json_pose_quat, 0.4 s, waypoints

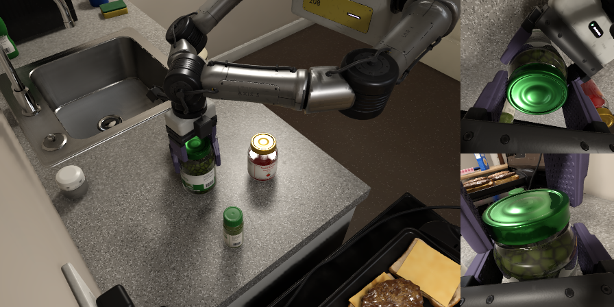R 630 16 82, 56 83 -1, 83 -56 0, 83. L 629 15 136, 0 0 -100, -100 5 0, 69. Base. Camera 985 486 740, -47 -48 -74, -69 72 -3
{"right": {"position": [0.630, 0.016, 0.082], "rotation": [0.330, -0.626, -0.335, -0.622], "gripper": 0.083}, "left": {"position": [0.629, 0.015, 0.136], "rotation": [0.001, -0.690, 0.724, -0.002], "gripper": 0.069}, "base": [0.000, 0.000, 0.000]}

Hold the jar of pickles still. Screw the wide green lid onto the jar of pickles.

{"right": {"position": [0.630, 0.016, 0.083], "rotation": [0.332, -0.624, -0.335, -0.623], "gripper": 0.073}, "left": {"position": [0.630, 0.015, 0.136], "rotation": [0.001, -0.310, 0.951, -0.003], "gripper": 0.059}}
